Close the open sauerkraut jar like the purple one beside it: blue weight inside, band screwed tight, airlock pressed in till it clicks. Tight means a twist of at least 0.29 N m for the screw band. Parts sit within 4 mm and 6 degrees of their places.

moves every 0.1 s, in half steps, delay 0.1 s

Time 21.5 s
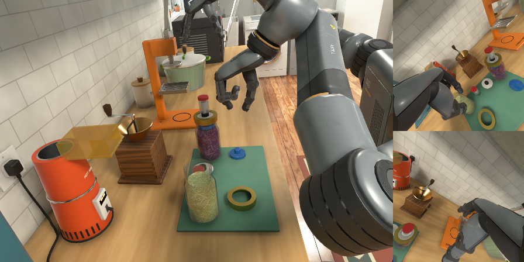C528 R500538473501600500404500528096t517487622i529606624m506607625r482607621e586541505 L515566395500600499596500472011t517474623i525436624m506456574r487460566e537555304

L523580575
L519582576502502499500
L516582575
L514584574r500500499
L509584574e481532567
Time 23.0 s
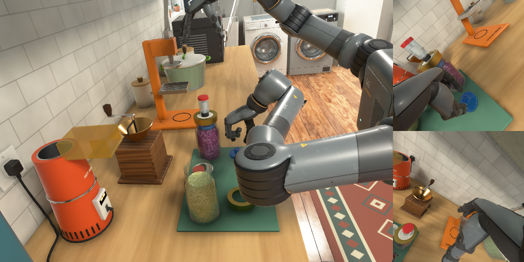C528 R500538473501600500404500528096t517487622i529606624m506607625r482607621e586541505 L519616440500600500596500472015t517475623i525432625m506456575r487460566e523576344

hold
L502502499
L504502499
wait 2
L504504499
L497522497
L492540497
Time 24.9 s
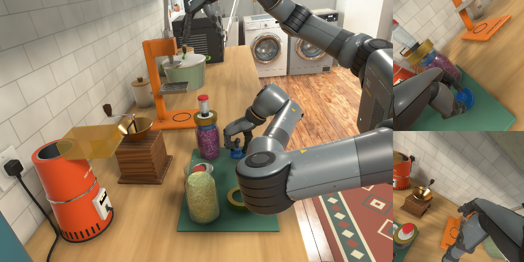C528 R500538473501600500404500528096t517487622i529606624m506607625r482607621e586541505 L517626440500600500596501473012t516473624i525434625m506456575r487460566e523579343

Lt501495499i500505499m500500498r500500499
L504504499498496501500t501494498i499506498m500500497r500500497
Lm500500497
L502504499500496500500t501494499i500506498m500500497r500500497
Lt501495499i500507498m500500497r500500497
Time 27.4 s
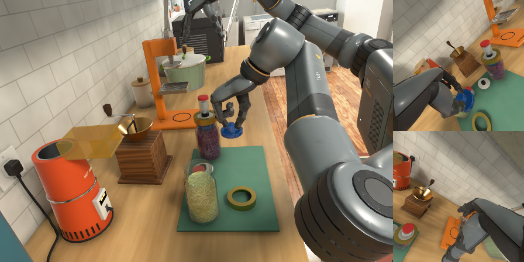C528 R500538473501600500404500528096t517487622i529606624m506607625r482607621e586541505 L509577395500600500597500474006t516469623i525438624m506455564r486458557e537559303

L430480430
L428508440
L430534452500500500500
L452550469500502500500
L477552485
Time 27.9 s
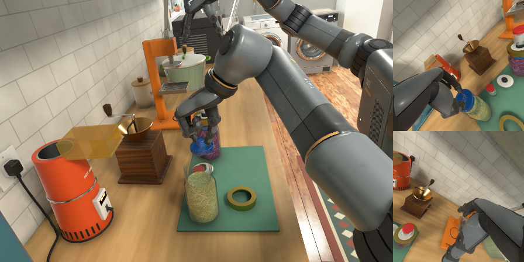C528 R500538473501600500404500528096t517487622i529606624m506607625r482607621e586541505 L490578379501600500596499472006t516469623i525438624m506455564r486458557e548558291

L496536495
L504516499t503491498
hold
hold
hold
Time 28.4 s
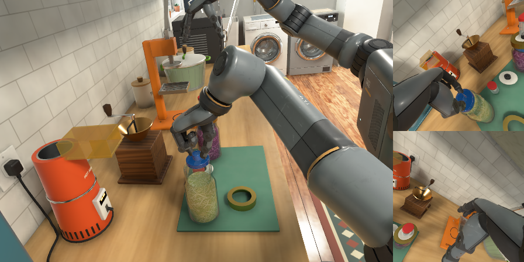C528 R500538473501600500404500528096t517487622i529606624m506607625r482607621e586541505 L489584378500600500596500472007t516469623i525438624m506455564r486458557e550560289

L501512497
L499526498
L501534497
L504534499
L504530499
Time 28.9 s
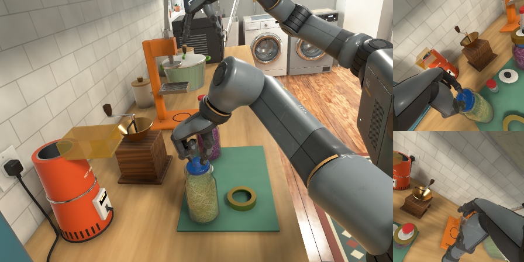C528 R500538473501600500404500528096t517487622i529606624m506607625r482607621e586541505 L488590378500600500596500472007t516469623i525438624m506455564r486458557e551562289

L504524499
L504512499
hold
hold
L504502499t501495499i499505499
Lt500499500i500501500
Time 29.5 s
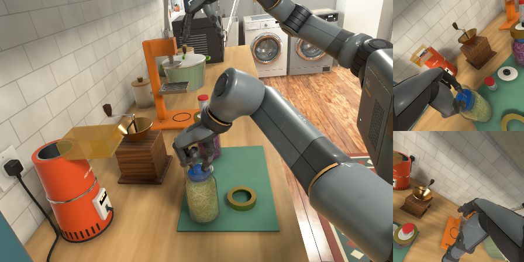C528 R500538473501600500404500528096t517487622i529606624m506607625r482607621e586541505 L488594378500600499596500472007t517469623i525438625m506455564r486458557e551563288

Lt500501500i500499500
L501494497t500501500i500499500
L501472497t500501500
L503454503
L507454534t500501500i500499500m500501505r500501504
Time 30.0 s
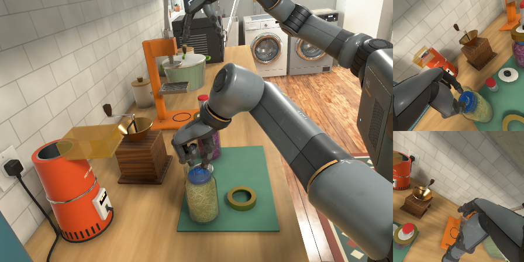C528 R500538473501600500404500528096t517487622i529606624m506607625r482607621e586541505 L488590378500600500596500472009t516471623i525436625m506455564r486458557e551562288

L506470566t500502500m500500506r500502506e428516569
L504498588m500500506r500502508
L504522595m500500506
L506540592r500500504
L508548587t501500500m500501503
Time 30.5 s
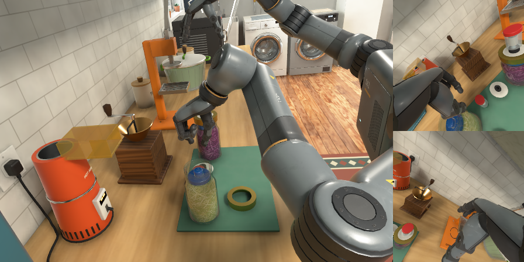C528 R500538473501600500404500528096t517487622i529606624m506607625r482607621e586541505 L488587396501600500596499472011t516473623i525435625m506455571r487460565e536566303

L508558581m500501502
L507566573
L506576564503500501500
L504580554
L504572533e494532530
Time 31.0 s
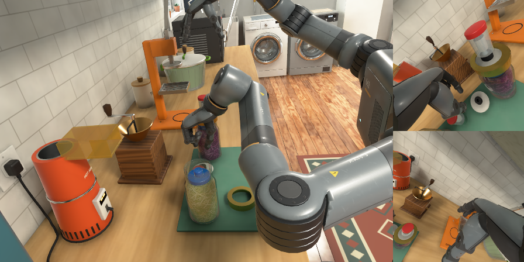C528 R500538473501600500404500528096t517487622i529606624m506607625r482607621e586541505 L489604418501600500596499472010t517473623i525435625m506457575r487460566e527575321

L504558516e498522518
L504534505
L504514499
L504504499
hold
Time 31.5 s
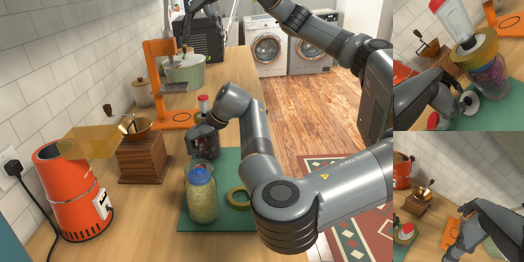C528 R500538473501600500404500528096t517487622i529606624m506607625r482607621e586541505 L489617422500600500596500472010t517473623i525435625m506457575r487460566e526581325

hold
L499514496t500506500i501494500
L494528496501502502500
L497538497
L499540498
L502534499
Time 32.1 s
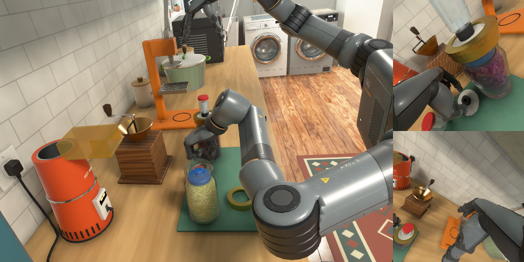C528 R500538473501600500404500528096t517487622i529606624m506607625r482607621e586541505 L488621422499600501596501472019t517478623i526429625m506457575r487460566e527583324

L502524499
L504514499
hold
hold
hold
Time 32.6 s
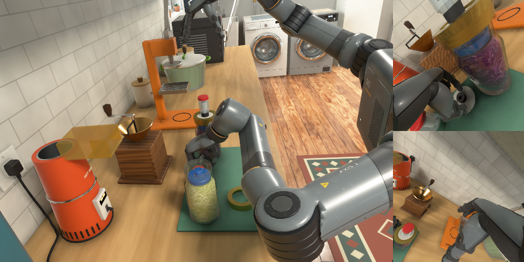C528 R500538473500600500404500528096t517487622i529606624m506607625r482607621e586541505 L487627422499600501596501471019t517478623i526429625m506457575r487460566e528585324

Lt500496501i500505500
L501502497
Lt500495500i500505500
Lt500494500i500505500
Lt500495500i500505500
Lt500496500i500500499
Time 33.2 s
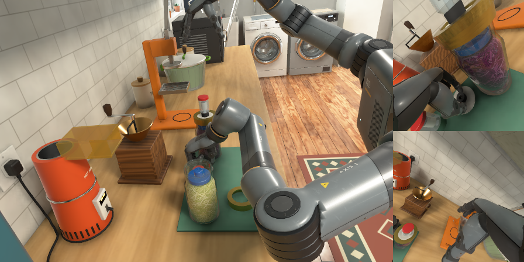C528 R500538473501600500404500528096t517487622i529606624m506607625r482607621e586541505 L487626422500600501596501471011t517473624i525435625m506457575r487460566e528585324

Lt500495500i500499500
Lt500497499i499505499
Lt500494498i499510498m500500498r500500499
Lt501491497i499513496m500500497r500500497
Lt502489497m500500497
Lt502490497m500500497r500500497
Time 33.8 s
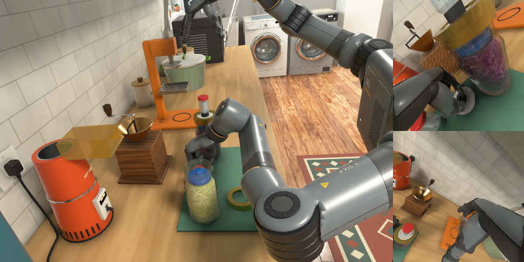C528 R500538473501600500404500528096t517487622i529606624m506607625r482607621e586541505 L487627422500600501596501471007t516470623i525437625m506457573r487460565e528585324

Li499510497m500500497r500500497
Lm500500497r500500497
L502498499
L504474499m500500497r500500497
L502444495
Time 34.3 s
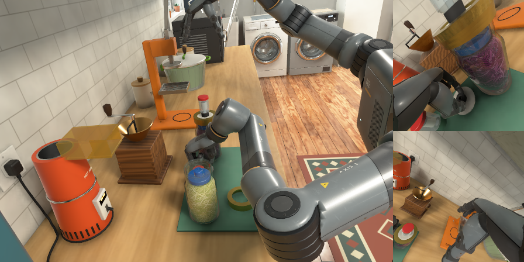C528 R500538473501600500404500528096t517487622i529606624m506607625r482607621e586541505 L487626422500600500596500472006t516470623i525437625m506457569r487460561e528585324

L501416485m500500497r500499497e493460498
L500402472e496450489
L498400456m500499498r500499499
L495406444
L493414432m500499498r500499499
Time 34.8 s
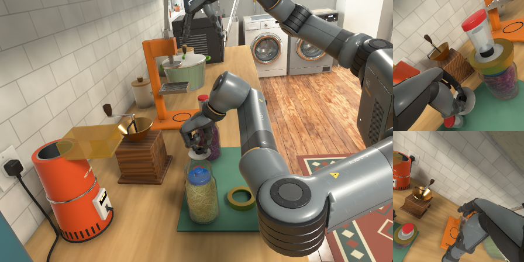C528 R500538473501600500404500528096t517487622i529606624m506607625r482607621e586541505 L487605416499600501596501471007t516470623i525437625m506456565r487459557e528575319

L494422423
L492430413497498499500
L492440407
L490454401
L489470399e551478437
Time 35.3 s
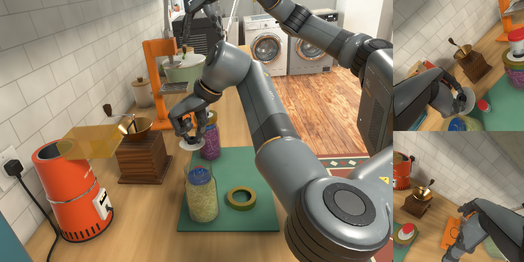C528 R500538473501600500404500528096t517487622i529606624m506607625r482607621e586541505 L485584395499600500596500472007t516470623i525437625m506455563r486458556e536565304

L494496417e546482452
L496518439
L499520468
L501510491
hold
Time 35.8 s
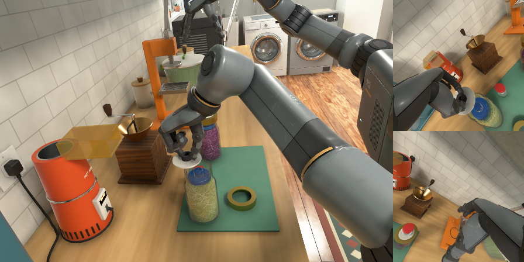C528 R500538472500600500404500528096t517487622i529606624m506607625r482607621e586541505 L483583376499600500596500472007t516470623i525437625m506455563r486458556e550560290

hold
hold
hold
L519510505
L532520511
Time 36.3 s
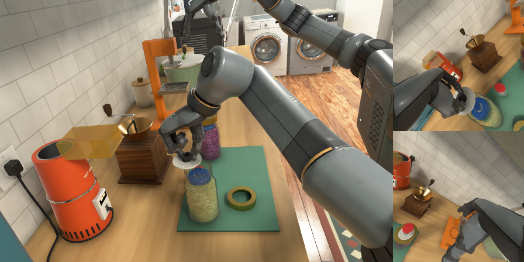C528 R500538473501600500404500528096t517487622i529606624m506607625r482607621e586541505 L483583376500600500596500472007t516470623i525437625m506455563r486458556e550560290

L530522510
L519520505502500499500
L511518502
L504516499
L502514499
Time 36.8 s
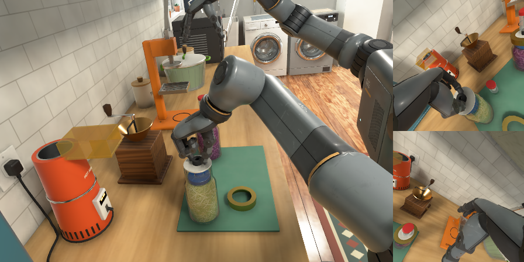C528 R500538473501600500404500528096t517487622i529606624m506607625r482607621e586541505 L488589379500600500596500472007t516470623i525437625m506455563r486458556e551561289

L504510499t503490498i499511497
L504506499
hold
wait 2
Lt502495499i500506498
L504508499t500499500i500499500
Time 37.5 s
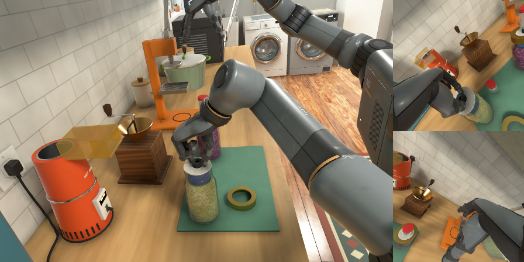C528 R500538473500600500404500528096t517487622i529606624m506607625r482607621e586541505 L488590379500600500596501472007t516470623i525437625m506455563r486458556e551561288

Lt500501500
L504506499t500502500i500499500
L503504497t500503500i500498500
L503500497t500504500i500497500
L504480499500502500500t501510500i501491500m500501504r500501504
L506458504500506500500t501515500i501485500m500500506r500502506
L514458531500526500500t501510500i501490500m500499507r500502508
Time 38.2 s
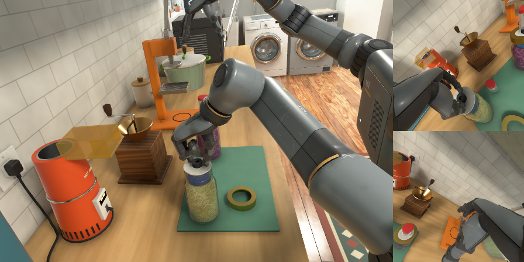C528 R500538473501600500404500528096t517487622i529606624m506607625r482607621e586541505 L488588379500600500596500471015t516475623i525432625m506456564r487458557e551561289

L526472561500546500500m500500506
L540504570500556500500i500501500m500500505r500500504
L555534560500558500500i500501500m500501504
L566554532501558502500t500499500
L569566506502558499500r500500501
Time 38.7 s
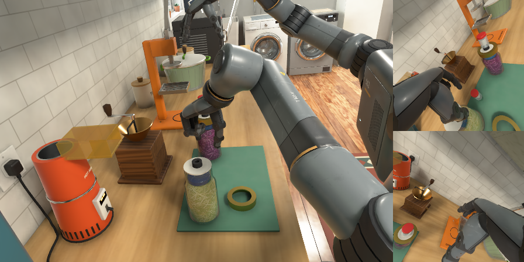C528 R499538473501600500404500528096t517487622i529606624m506607625r482607621e586541505 L496585393500600500577500436029t517485623i526423625m506456574r487460566e545564293

L564572484502556499500
L559576469502556499500e543502466
L548578464502554499500e539498472
L538576466500552500500
L525566475500544500500
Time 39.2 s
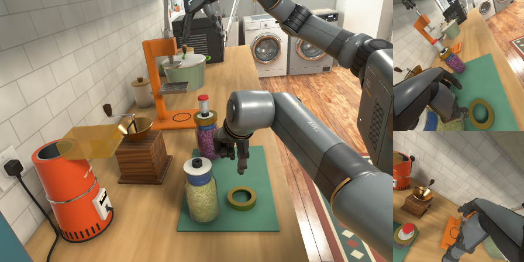C528 R500538473501600500404500528096t517487622i529606624m506607625r482607621e586541505 L512605390500600500533500406028t517484623i526423625m506456575r487460567e557564284

L513550484500532500500
L507528491500516500500
hold
L504500499
L504500499500500500500
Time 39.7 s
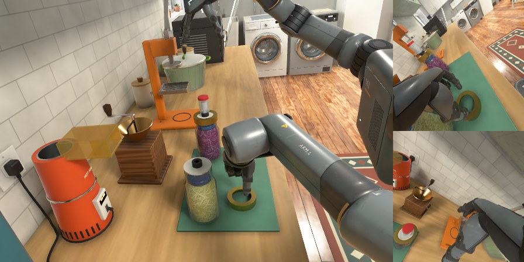C528 R499538473501600500404500528096t517487622i529606624m506607625r482607621e586541505 L515616386500600501509501400028t517484623i526423625m506456575r487460567e559566282

hold
hold
Lt500503501i500496501m500500505
L503500497500500500500t500512501i501486501m500494522
Lt500521500i502479500m500471543
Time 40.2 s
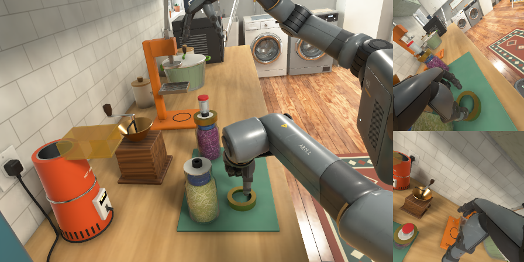C528 R500538473501600500404500528096t517487622i529606624m506607625r482607621e586541505 L515616387500600501509500400029t517485623i526422625m506457576r487460567e559566282

Lt500524498i502480498m500446542
Li501486498m500449525
Li501492498m500464506
Lm500484500
hold
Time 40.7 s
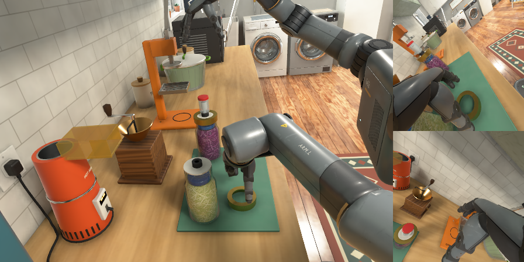C528 R500538473501600500404500528096t517487622i529606624m506607625r482607621e586541505 L515616387501600500508500400096t516512622i529395624m506400625r487460567e559566282

L501502497t501498501i499506501m500503500
L497516497t500496501i499508501
L495532498m500504500
L497542497499500503500t500494501m500504500
L499544498t500496501i500501500m500501500
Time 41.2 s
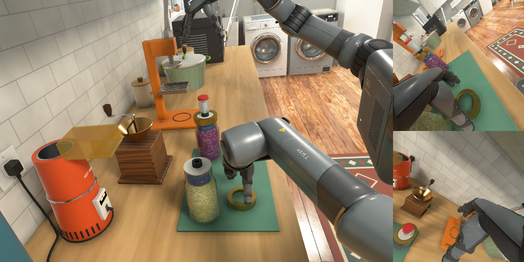C528 R500538473501600500404500528096t517487622i529606624m506607625r482607621e586541505 L514619386501600500508500400093t517509623i528402625m506398625r487460567e558568283

L504538499t500499501i500500501m500501500
L504530499t500501500i500501500
L504516499t500498501i500503501m500503500r500500499
L503506497t500493501i500505500m500505500r500500497
Lt500499500i500499500m500499500r500500501
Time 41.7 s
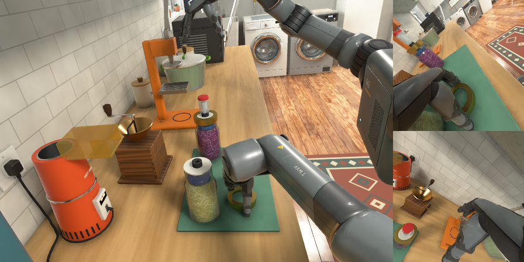C528 R500538473501600500404500528096t517487622i529606624m506607625r482607621e586541505 L514628386500600500508500400088t517506624i528404625m506401625r487460567e558572283

Lt500497501i500499500m500500501r500500501
Lt500505499i500500499m500502500
L502500499500498500500t500502499i500503499
Li500503499m500504499
L502500499500498500500t500498499i499505500m500504499
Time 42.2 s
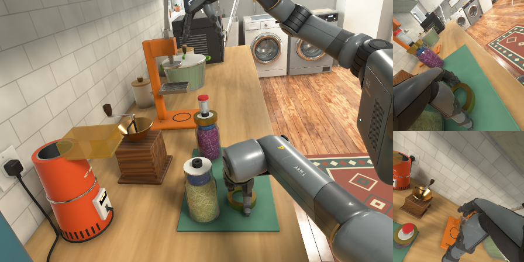C528 R500538473501600500404500528096t517487622i529606624m506607625r482607621e586541505 L514628386500600500509500400083t517505624i528406625m506404625r487460566e558572283

L503500497500496500500t500496500i499506501m500505500
Lt500495500i499506500m500505500
L503500497500496500500t500495500i500505500m500505500
L502502499t500496500i500504500m500505500
L502502499500496500500t500501500i500499500m500505500
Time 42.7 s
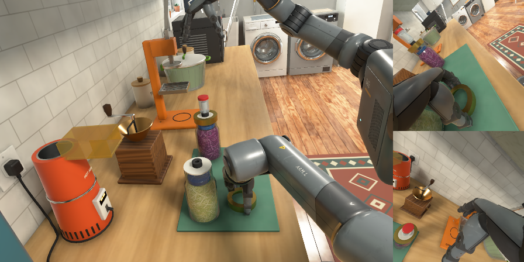C528 R500538473501600500404500528096t517487622i529606624m506607625r482607621e586541505 L514628386500600499512499401071t517500624i527413625m506411624r487460566e558572283

Lt500492501i500503500m500503500
Lt501479500i499509499m500507499r500500498
Lt502466498i499515499m500513498r500500497
Lt502466497i499516499m500515497r500500497
Rt500502501i500498501m500497500r500497500 L502496499501498502500t502466496i499518498m500517497r500500497
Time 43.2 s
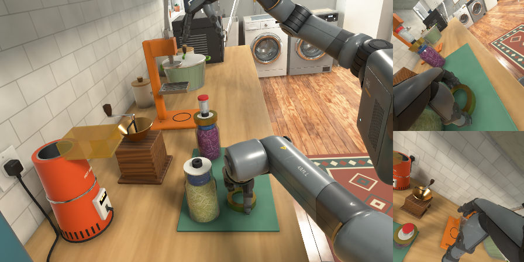C528 R500538473501600500404500528096t517487622i529606624m506607625r482607621e586541505 L514628386500600499513499401068t517498624i527415624m506413624r487460565e558572283

Rt500505502i500497501m500498500r500496500 L498478505503488501500r500500497
Rt500520504i499489503m500494501 L495456515502474499500r500500497
Rt500501500i500497501m500499500 L486442535500456500500t502467497r500500497
Rt500497499i500501500m500499500 L475436552500440500500
L469436559500434500500i499517499r500499497
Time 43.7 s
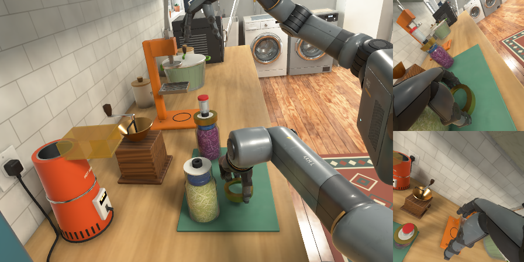C528 R500538473500600500404500528085t517499625i528598626m506602625r482603621e586541505 L512620390500600500532500405067t516497624i527415624m506413624r487460560e556572284

L467436558500432500500
L465434554501430502500
R505502496 L465430548501430502500t503466497r500499499
R510510477494506507500 L462426540501432502500
R515522456488514513500 L460424530500432500500e440468600
